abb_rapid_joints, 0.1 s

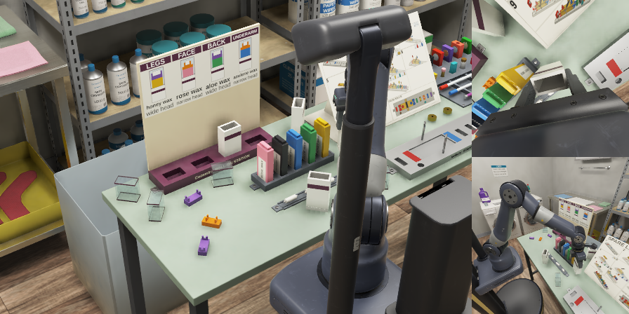R joints 42 38 80 3 52 -17, 452 -342 123, 16 -8 -98, -45 -89 0, 58. Torso joints 510. Base. Camera -764 875 1245, 67 -45 -59, -57 -82 -2
MoveAbsJ [42.3,38.1,80.5,3.5,51.8,-17.4], vmax, fine, tool0;
g_MoveTo 57.5;
Set_torso [509.8];
Set_base [0.0,0.0,0.0];

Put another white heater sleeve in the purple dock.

MoveAbsJ [42.7,33.6,77.1,4.2,59.4,-19.7], vmax, fine, tool0;
g_MoveTo 49.5;
